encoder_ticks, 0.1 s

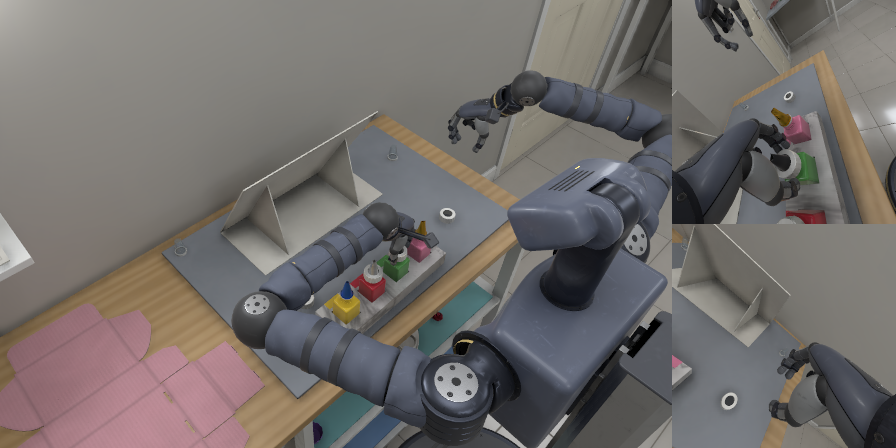R joints 125 80 -108 117 83 -71 34, 490 -351 1112, 0 0 -100, 100 10 0, 40, tips 14 19 124, 24 74 125, 6 74 125, -10 40 66, -21 39 59. L joints 87 25 -90 114 73 -56 25, 426 -64 988, -1 0 -100, -37 93 0, 46, tips 15 -16 124, 24 -77 125, 6 -77 125, -10 -41 64, -22 -40 58. Torso joints 698. Base. Camera -85 600 1985, 50 -45 -74, -67 -74 1
3473,2956,819,3383,2995,1245,2430,40,14,19,124,24,74,125,6,74,125,-10,40,66,-21,39,59,3043,2336,1022,3348,2876,1415,2338,46,15,-16,124,24,-77,125,6,-77,125,-10,-41,64,-22,-40,58,698,0,0,2048

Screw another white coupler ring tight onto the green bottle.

3473,2958,820,3383,2996,1246,2429,39,15,19,124,24,74,125,6,74,125,-10,40,66,-21,39,60,3024,2300,1037,3401,2693,1266,2684,46,14,-17,124,24,-77,125,6,-77,125,-10,-40,66,-21,-40,59,698,0,0,2048
